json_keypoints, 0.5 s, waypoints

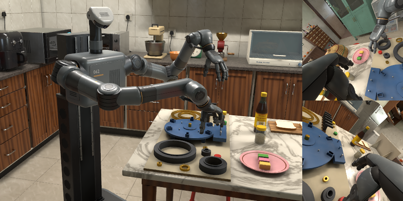R 626 176 149, 7 6 -100, 19 98 7, 96, tips 17 -13 122, 29 106 123, 6 107 125, -13 40 67. L 481 412 322, 0 0 -100, -97 26 0, 96, tips 17 13 122, 29 -106 123, 6 -107 125, -18 -107 121. Base. Camera 1292 -1014 681, -62 72 -29, 75 66 2
{"right": {"points": [617.7, 168.3, 268.0, 615.0, 119.0, 144.2, 636.5, 232.6, 152.8], "thumb": [16.9, -13.0, 121.8], "index": [29.1, 106.0, 123.5], "middle": [5.6, 107.0, 124.6], "ring": [-13.1, 40.0, 66.7]}, "left": {"points": [480.2, 412.4, 442.1, 424.4, 426.9, 322.0, 536.6, 397.2, 322.3], "thumb": [16.9, 12.6, 122.0], "index": [29.1, -106.0, 123.5], "middle": [5.6, -106.9, 124.6], "ring": [-18.0, -107.0, 121.0]}, "base": [0.0, 0.0, 0.000]}

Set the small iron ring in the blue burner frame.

{"right": {"points": [614.5, 172.4, 266.6, 604.7, 116.4, 146.0, 626.6, 230.3, 147.1], "thumb": [16.8, -12.7, 121.9], "index": [29.1, 105.9, 123.5], "ring": [-12.8, 39.7, 67.4]}, "left": {"points": [480.1, 412.2, 442.2, 424.3, 426.6, 322.1, 536.5, 397.0, 322.4]}}
